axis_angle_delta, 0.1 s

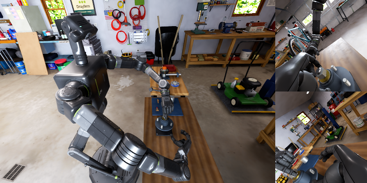R 527 -135 121, -34 92 -17, 94 35 0, 55, tips 15 12 125, 23 82 126, 7 82 125, -10 40 66, -21 40 59. L 467 10 130, 3 -30 -95, -8 95 -31, 37, tips 15 -11 124, 15 -82 125, 7 -43 74, -10 -40 66, -22 -39 59. Base. Camera 349 -615 776, -8 81 -57, 100 7 -4

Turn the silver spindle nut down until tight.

right position: 0.0 0.0 0.0; gripper: 5.5; thumb: 0.0 0.0 0.0; index: 0.0 0.0 0.0; middle: 0.0 0.0 0.0; ring: 0.0 0.0 0.0; little: 0.0 0.0 0.0
left position: -1.1 1.3 -0.1; gripper: 3.7; thumb: 0.0 0.0 0.0; index: 0.0 0.0 0.0; middle: 0.0 0.0 -0.1; ring: 0.0 0.0 -0.1; little: 0.0 0.0 -0.1
base: 0.0 0.0 0.0
